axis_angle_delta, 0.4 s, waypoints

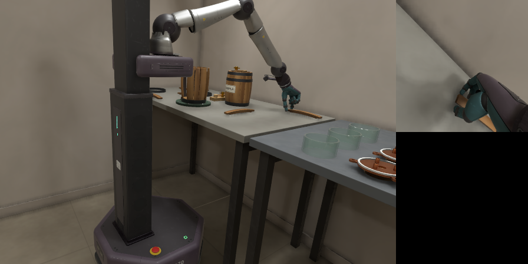R 723 -194 817, 0 -17 -98, 100 -1 0, 18, tips 15 24 124, 15 70 125, 6 43 74, -10 40 66, -21 39 60. Base. Camera -503 -979 1073, 59 76 -29, 80 -60 6

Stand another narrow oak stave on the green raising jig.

position: 0.0 0.0 -0.1; rotation: -0.65 0.22 -0.73 0.1; gripper: 0.9; thumb: 0.0 0.6 0.0; index: 0.0 -0.7 0.0; middle: -0.1 0.1 0.0; ring: 0.0 0.0 0.0; little: 0.0 0.0 0.0
base: 0.0 0.0 0.0
